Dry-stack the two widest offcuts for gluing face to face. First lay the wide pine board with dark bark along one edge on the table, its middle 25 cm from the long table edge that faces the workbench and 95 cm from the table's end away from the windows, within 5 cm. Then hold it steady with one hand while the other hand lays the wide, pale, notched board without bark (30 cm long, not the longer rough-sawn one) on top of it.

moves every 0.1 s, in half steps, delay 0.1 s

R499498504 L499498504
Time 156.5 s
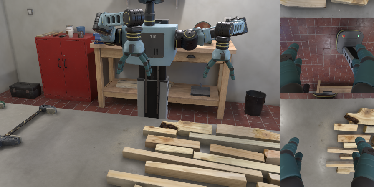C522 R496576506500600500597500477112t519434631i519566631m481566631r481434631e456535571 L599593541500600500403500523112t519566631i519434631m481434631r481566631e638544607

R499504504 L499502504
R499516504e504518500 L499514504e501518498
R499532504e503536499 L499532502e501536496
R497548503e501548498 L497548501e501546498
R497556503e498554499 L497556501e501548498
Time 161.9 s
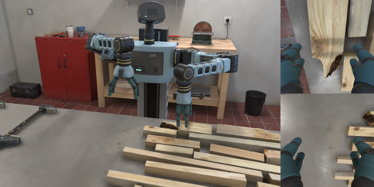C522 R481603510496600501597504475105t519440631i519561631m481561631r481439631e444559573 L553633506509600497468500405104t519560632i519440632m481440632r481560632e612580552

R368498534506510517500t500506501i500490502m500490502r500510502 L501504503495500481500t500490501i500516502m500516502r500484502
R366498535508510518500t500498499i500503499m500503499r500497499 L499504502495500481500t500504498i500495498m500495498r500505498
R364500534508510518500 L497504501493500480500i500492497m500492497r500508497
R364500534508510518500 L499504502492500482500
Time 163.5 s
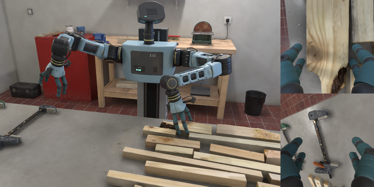C522 R394603531464591519581541458102t519441631i519559631m481559631r481441631e407560596 L554644506536593488468500405102t519559631i519441631m481441631r481559631e602581546

R454498514 L501508503
hold
hold
R499498502
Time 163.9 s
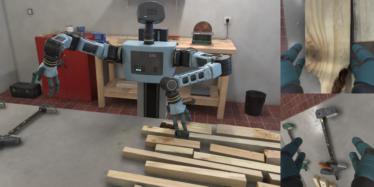C522 R386603533462590520580543458102t519441631i519559631m481559631r481441631e405560598 L554645506536593488468500405102t519559631i519441631m481441631r481559631e602582546

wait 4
R503496503 L504498501
hold
hold
L502500501
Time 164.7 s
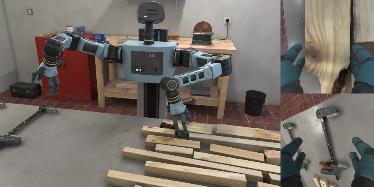C522 R386603533461590520579544458102t519441631i519559631m481559631r481441631e405560598 L554645506536593488468500405102t519559631i519441631m481441631r481559631e602582546

hold
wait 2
Lt500488500i500512500m500512500r500488500
hold
Lt500489500i500512500m500512500r500488500
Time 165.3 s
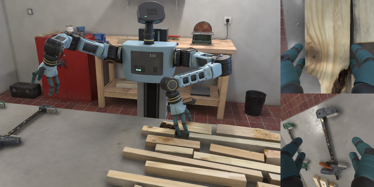C522 R386603533461590520579544458102t519441631i519559631m481559631r481441631e405560598 L554645506536593488468500405091t519553631i519446631m481446631r481554631e602582546

Lt500496501i500508501m500508501r500492501
Lt500485501i500524501m500524501r500477501
Lt500474499i500540496m500540496r500461496
R507502498501494498500 L501490503t500472498i500543495m500543495r500458495
R517506490500480494500 L501476503i500542494
R524510484502466490500 L501456503m500542494r500458494e497480501
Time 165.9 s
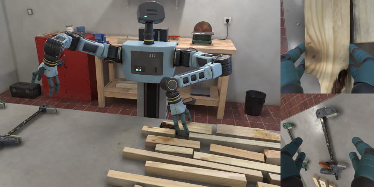C522 R386603532462590520580543459102t519441631i519559631m481559631r481441631e405560598 L554645506536593488468500405082t519549631i519451632m481451632r481549632e602582546

R526510482503454488500 L501436503e499470504
R524510484503450486500 L488424502500506500500
R524510484501448486500 L466420499500516500500
R522508483501448486500 L441432496500538500500
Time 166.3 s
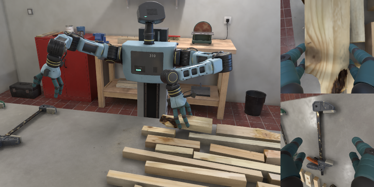C522 R390605529464592512591538482102t519441631i519559631m481559631r481441631e405561599 L553635506535593488467500406082t519549631i519451632m481451632r481549632e603578547

R521510485501448486500 L417452493500566500500
R521510485502448484500 L402470493498588499500
R521508485502446484500 L393484492498600499500
R522508483501446486500 L391492493498606499500
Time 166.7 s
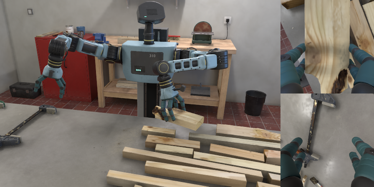C522 R394607525470595503595530511102t519441631i519559631m481559631r481441631e403562600 L540627504529593476434501425082t519549631i519451632m481451632r481549632e597574545

R524508484501448486500 L392496491500606500500
R524508484501448486500 L392498491499606502500e468502489
R522508483501448486500 L392498490499606502500e463500490
R522508483501448486500 L390498489499608502500
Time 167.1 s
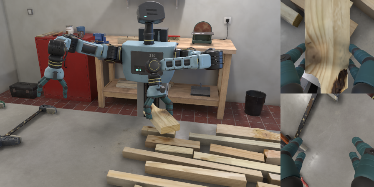C522 R398609522478598496589521540102t519441631i519559631m481559631r481441631e402564600 L521627502510593464403501476082t519549631i519451632m481451632r481549632e590574543

R522510483503448486500 L390498489499608502500
R522510483501448486500 L391498487499606502500
R524508484502448484500 L393498488499606504500
R524508484502448484500 L391498487499606504500
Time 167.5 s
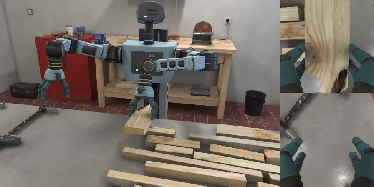C522 R401610519488599493575513565102t519441631i519559631m481559631r481441631e402566599 L502627500487593466407501537082t519549631i519451632m481451632r481549632e583575541

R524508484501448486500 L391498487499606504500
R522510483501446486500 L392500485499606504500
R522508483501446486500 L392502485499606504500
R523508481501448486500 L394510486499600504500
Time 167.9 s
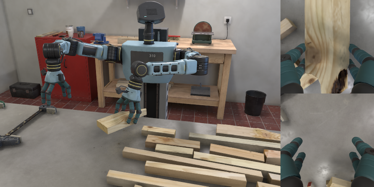C522 R405612515500600493552507585102t519441631i519559631m481559631r481441631e403568596 L483627498470593480445500584082t519549631i519451632m481451632r481549632e572579539

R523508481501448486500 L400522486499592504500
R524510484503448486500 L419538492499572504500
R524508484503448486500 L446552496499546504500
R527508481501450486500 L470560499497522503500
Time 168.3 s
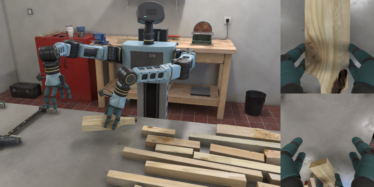C522 R409614512510599496524502597102t519441631i519559631m481559631r481441631e406570591 L467631496463593498493499600082t519549631i519451632m481451632r481549632e551584542

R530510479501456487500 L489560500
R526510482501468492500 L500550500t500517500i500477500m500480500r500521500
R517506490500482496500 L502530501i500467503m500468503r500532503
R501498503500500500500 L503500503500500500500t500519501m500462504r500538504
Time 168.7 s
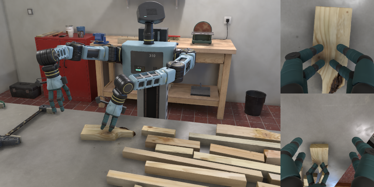C522 R413615509517599500501500600102t519441631i519559631m481559631r481441631e412572585 L464638495462592499499500600041t519533631i519476630m481484628r481516628e545589544

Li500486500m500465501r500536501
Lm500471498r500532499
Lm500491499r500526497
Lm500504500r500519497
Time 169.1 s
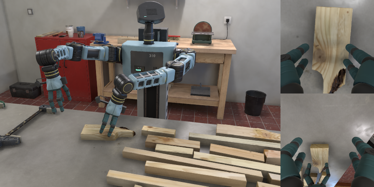C522 R412616509517599500502499600102t519441631i519559631m481559631r481441631e412572584 L464639495463593500499500600074t519545631i519455631m481446630r481550630e544589544

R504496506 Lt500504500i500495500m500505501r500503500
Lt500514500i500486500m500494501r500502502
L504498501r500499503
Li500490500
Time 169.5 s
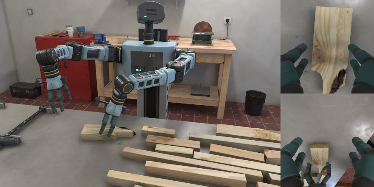C522 R412615509517599500502500600102t519441631i519559631m481559631r481441631e412572585 L464639496462593499499500600090t519554632i519447631m481446631r481561630e545589544

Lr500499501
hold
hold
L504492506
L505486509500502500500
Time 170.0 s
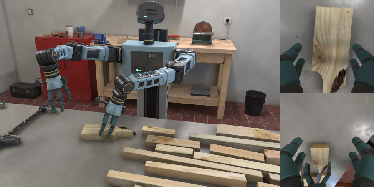C522 R412616509517599500502500600102t519441631i519559631m481559631r481441631e412572585 L464639495462593499499500600103t519559631i519440631m481440631r481560631e545589544

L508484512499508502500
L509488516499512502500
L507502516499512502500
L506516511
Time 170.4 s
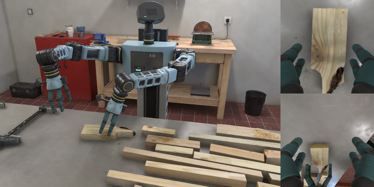C522 R412616509517599500502500600102t519441631i519559631m481559631r481441631e412572585 L464637497462592501503501600103t519559631i519440631m481440631r481560631e547588543

L504528506500504500500
L503532503
L503530503
L503526503
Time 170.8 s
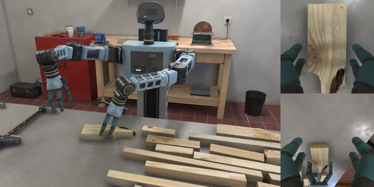C522 R412616509517599500502500600102t519441631i519559631m481559631r481441631e412572585 L465641498462592502506501600103t519559631i519440631m481440631r481560631e548590543

L503520503
L504514501
hold
hold
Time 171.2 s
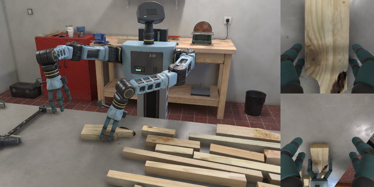C522 R412616509517599500502500600102t519441631i519559631m481559631r481441631e412572585 L465645498462592502506501600103t519559631i519440631m481440631r481560631e547592543

L503500503
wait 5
L505498504
hold
hold
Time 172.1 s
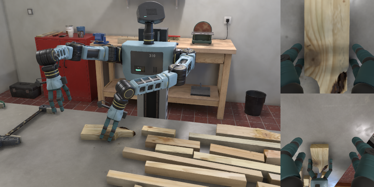C522 R412616509517599500502500600102t519441631i519559631m481559631r481441631e412572585 L465645498462592502506501600103t519559631i519440631m481440631r481560631e548592543

hold
Lt500498500i500502500m500503500r500497500
Lt500489500i500512500m500513500r500488500
Lt500489500r500488500
Lt500490500i500511500m500510500r500489500
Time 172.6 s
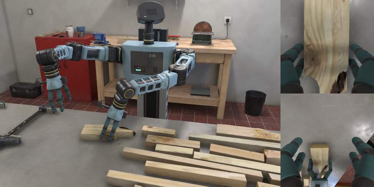C522 R412616509517599500502500600102t519441631i519559631m481559631r481441631e412572585 L465645498462592502506501600091t519553632i519446631m481447631r481554631e548592543

Lt500500501i500504501m500505501r500496501
Lt500489501i500520501m500522501r500479501
Lt500477500i500537498m500538497r500463498
Lt500474499i500540496m500542495r500458496
hold
R506498502 L504490501500498500500
R509498499500498500500 L502478501500496500500r500459495
R509498499498496499500 L498474495499492502500
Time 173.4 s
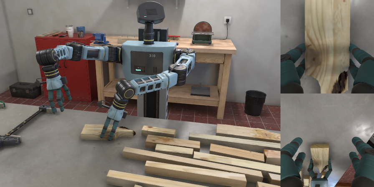C522 R412616509517599500502500600102t519441631i519559631m481559631r481441631e412572585 L465645498462592502505500600082t519549632i519451632m481451631r481550632e548592543

R511498500498494499500 L493476491497488501500
R508500501 L493484491497488501500
hold
L501494498
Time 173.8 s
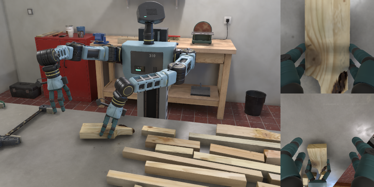C522 R413616508517598500500500600102t519441631i519559631m481559631r481441631e412572584 L464642496462592499500501600082t519549632i519451632m481451631r481550632e546591543

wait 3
R503498503
hold
R505498504
hold
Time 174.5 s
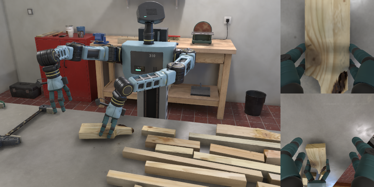C522 R414616508517598500499500600102t519441631i519559631m481559631r481441631e412572584 L463641496462592498498501600082t519549632i519451632m481451631r481550632e546590544

R505496504
hold
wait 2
L503504503
L503512503
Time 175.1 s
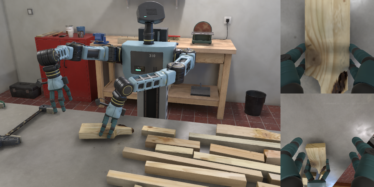C522 R414616508517598500499500600102t519441631i519559631m481559631r481441631e412572584 L463641496462592498498501600082t519549632i519451632m481451631r481550632e546590544

L503516503
L504514501
L505510504
L505506504
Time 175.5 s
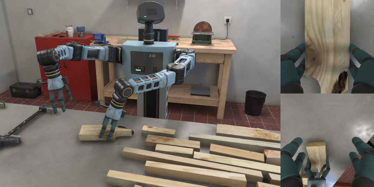C522 R414616508517598500499500600102t519441631i519559631m481559631r481441631e412572584 L463644496462592498498501600082t519549632i519451632m481451631r481550632e545592544

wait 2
L503500503t500481500i500530498m500531498r500469498
Lt500494501i500510501m500511501r500489501
Lt500501500i500499500m500499500r500501500
Lt500503500i500497500m500497500r500503500
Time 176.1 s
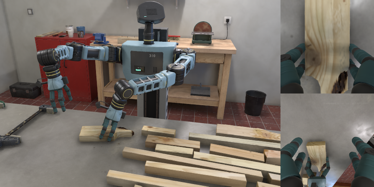C522 R414615508517598500499500600102t519441631i519559631m481559631r481441631e412572584 L463645496462592498498501600084t519550632i519450632m481450631r481551632e546592544

Lt500505500i500495500m500495500r500505500
Lt500508500i500493500m500492500r500507500
hold
Lt500503499m500496499
L504494501m500499500
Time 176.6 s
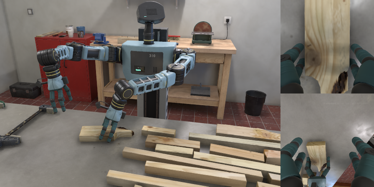C522 R414616508517598500499500600102t519441631i519559631m481559631r481441631e412572584 L463645496461592498498501600099t519558632i519443632m481442631r481557632e546592544

L504470501
L506438502
L514406503500494500500i500500499
L533390504500486500500t500501500
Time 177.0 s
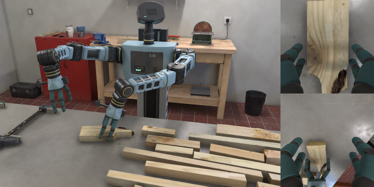C522 R414616508517598500499500600102t519441631i519559631m481559631r481441631e412572584 L463641496461592498498502600100t519558631i519441632m481441631r481559632e546590544

L577402502501462498500
L620426502501436496500
L654458503502418494500
L670480505505408493500
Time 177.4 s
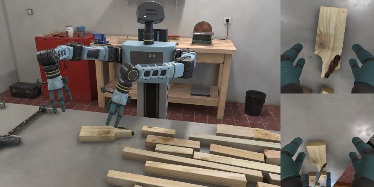C522 R414616508518598500499500600102t519441631i519559631m481559631r481441631e412572584 L473625495463593491480502598101t519559631i519442631m481441631r481559632e559582540

L675494505507404494500
L675500505507402494500
L673500502507402494500
R504500501 L673502502509402495500
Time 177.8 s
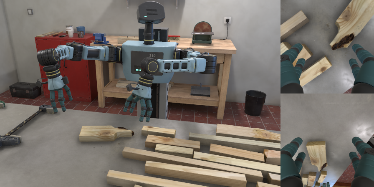C522 R414615508517598500499500600102t519441631i519559631m481559631r481441631e412572584 L501623495475594476433501574101t519559631i519441631m481441631r481559632e584578540

R512504498 L674500500509402495500e595490538
R523510492 L676502501510400496500e587492541
R533516487 L676500501510400497500
R541520484 L674502500510400497500
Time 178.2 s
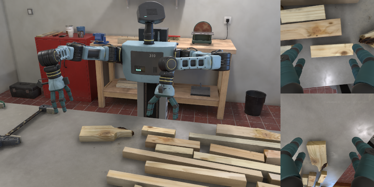C522 R415616508517598500499500600102t519441631i519559631m481559631r481441631e413573584 L530623495492595470404500527101t519559631i519441631m481441631r481559632e602576547

R549522481 L675500498509402499500
R552524478 L675500498509402499500
R556528477 L675500498508402501500
R557530475 L675500498508400501500
